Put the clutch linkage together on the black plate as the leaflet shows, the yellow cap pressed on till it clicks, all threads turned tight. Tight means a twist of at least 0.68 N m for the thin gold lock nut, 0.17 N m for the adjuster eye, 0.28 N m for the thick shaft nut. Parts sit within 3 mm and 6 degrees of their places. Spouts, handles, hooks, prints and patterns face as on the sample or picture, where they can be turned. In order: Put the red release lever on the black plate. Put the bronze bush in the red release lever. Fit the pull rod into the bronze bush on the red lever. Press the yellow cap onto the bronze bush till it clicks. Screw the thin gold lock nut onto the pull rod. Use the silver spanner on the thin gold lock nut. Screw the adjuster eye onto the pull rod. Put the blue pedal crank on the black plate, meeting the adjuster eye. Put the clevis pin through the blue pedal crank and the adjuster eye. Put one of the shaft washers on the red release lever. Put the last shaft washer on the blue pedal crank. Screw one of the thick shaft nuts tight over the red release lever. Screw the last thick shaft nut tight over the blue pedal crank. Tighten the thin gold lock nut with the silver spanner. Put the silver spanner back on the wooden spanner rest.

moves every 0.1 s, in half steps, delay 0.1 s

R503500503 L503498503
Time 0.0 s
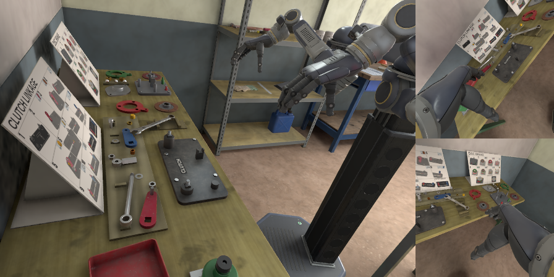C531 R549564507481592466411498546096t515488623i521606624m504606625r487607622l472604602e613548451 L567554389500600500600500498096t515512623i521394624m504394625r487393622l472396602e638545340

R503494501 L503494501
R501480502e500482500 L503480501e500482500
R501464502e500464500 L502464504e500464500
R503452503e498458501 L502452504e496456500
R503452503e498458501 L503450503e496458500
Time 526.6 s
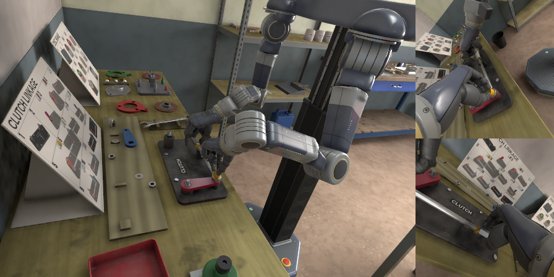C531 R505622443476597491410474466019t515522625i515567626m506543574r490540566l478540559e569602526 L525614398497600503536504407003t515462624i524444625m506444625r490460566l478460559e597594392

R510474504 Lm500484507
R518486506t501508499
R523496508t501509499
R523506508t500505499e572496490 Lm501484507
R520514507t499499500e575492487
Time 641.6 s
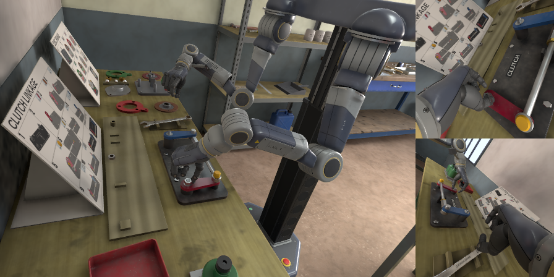C531 R481600484488588455478453414017t517525606i517569608m507543574r490540566l479539560e553599506 L502621391501600500597499474018t521478625i515433625m506457574r490460566l479461560e596596396

L508500471t492494499
L519500483t495493499
L527498493t498497500
L530496500t501500500
L526498511
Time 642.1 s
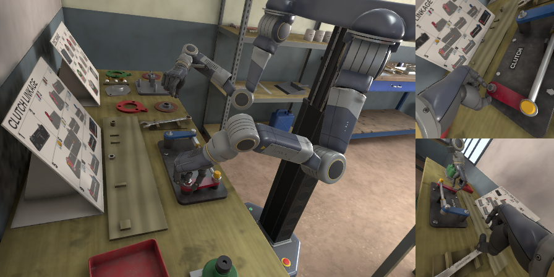C531 R481601484488588455478453414017t517525606i517569608m507543574r490540566l479539560e553599506 L506621386500600500597500474012t513472624i515433625m506457574r490460566l479461560e600597397

L518500523
L510500530t501501500
L507502538i501507499
L498500531i502511499
L485498521i502511499
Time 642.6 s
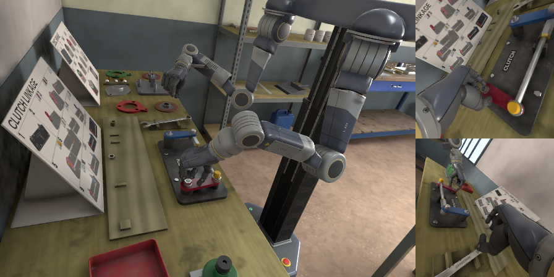C531 R481601484488588455478453414017t517525606i517569608m507543574r490540566l479539560e553599506 L507621393500600500597500474014t515473624i515431625m506457574r490460566l479461560e601599401

L474500511
L472500501i499500500
L478500489i499497500
L487498479
L493498473
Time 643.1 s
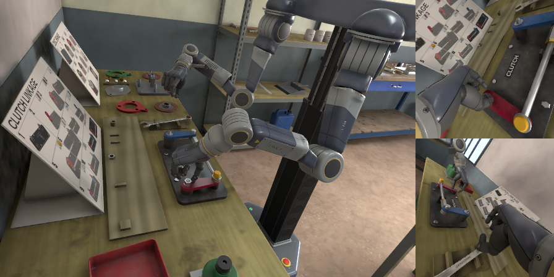C531 R481601484488588455478453414017t517525606i517569608m507543574r490540566l479539560e553599506 L502621392501600500597499474016t520477625i515435625m506457574r490460566l479461560e597596397

L498498468t494496499
L508500471t492493499
L518500482t495493499
L527498493t499497500
L530496500t501500500
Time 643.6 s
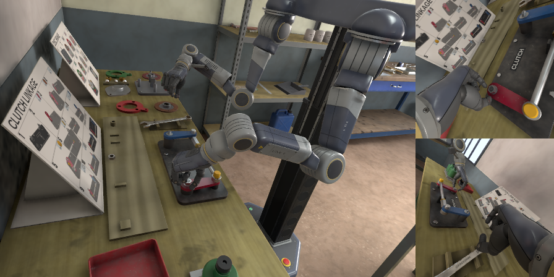C531 R481601484488588455478453414017t517525606i517569608m507543574r490540566l479539560e553599506 L504621386500600500597500474011t513471624i515434625m506457574r490460566l479461560e598597397

L526498511t502502500
L518500523
L511502532
L507502538
L498500531i502510499
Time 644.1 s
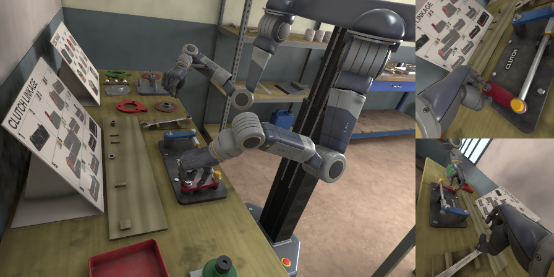C531 R481601484488588455478453414017t517525606i517569608m507543574r490540566l479539560e553599506 L508621390500600500597500475017t515473624i514426626m506457574r490460566l479461560e601598400

L485500521i502510499
L476500510
L472500501i499500500
L478500489
L485498480i499497500
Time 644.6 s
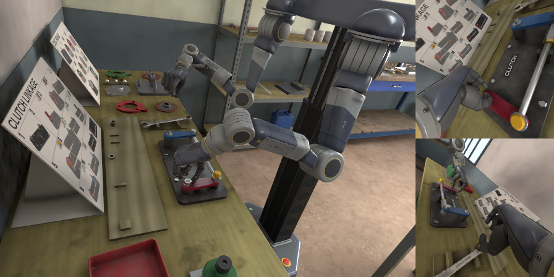C531 R481601484488588455478453414017t517525606i517569608m507543574r490540566l479539560e553599506 L502621393501600500597499474015t517475624i515435625m506457574r490460566l479461560e597597398

L493498473
L497498467t495495500
L508498471t493493499
L519500483t495492499
L527500493t499497499
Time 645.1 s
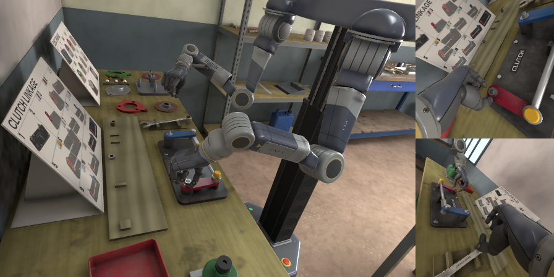C531 R481601484488588455478453414017t517525606i517569608m507543574r490540566l479539560e553599506 L503621387500600500597500474012t514472624i515433625m506457574r490460566l479461560e597596396

L530498500t501501500
L526498511e516504508
L520498522i501504500
L512500530i501504500
L507502538i501508499
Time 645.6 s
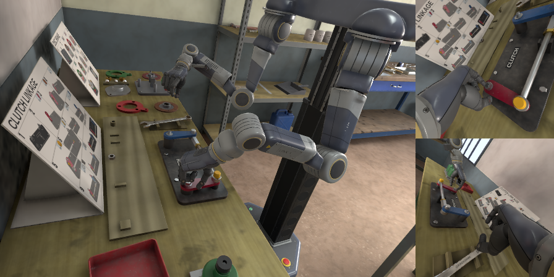C531 R481601484488588455478453414017t517525606i517569608m507543574r490540566l479539560e553599506 L508621389499600499597500475017t515473624i514425626m506457574r490460566l479461560e601598400

L496500532i502511499
L485500521i502511498
L476500510
L472500501i500499500
L478500489
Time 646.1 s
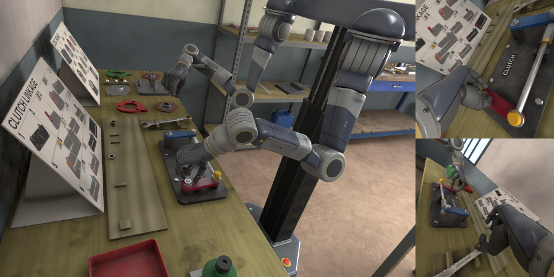C531 R481601484488588455478453414017t517525606i517569608m507543574r490540566l479539560e554599506 L503621394500600500597499474012t515473624i516437625m506457574r490460566l479461560e598597398

L487498479
L493498473
L497500467t494496499i499499500
L507500469t492494499
L515498479t491492499
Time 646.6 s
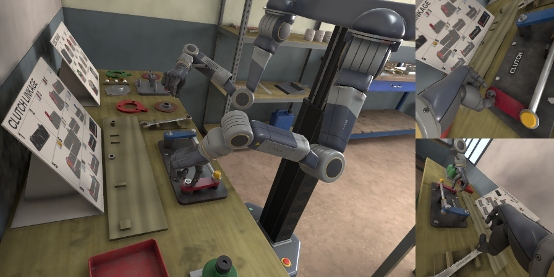C531 R481601484488588455478453414017t517525606i517569608m507543574r490540566l479539560e553599506 L502621388500600500597500474015t516475624i515434625m506457574r490460566l479461560e597595395

L516500491t497496499
Lt501500500
hold
hold
L513498501t501501500
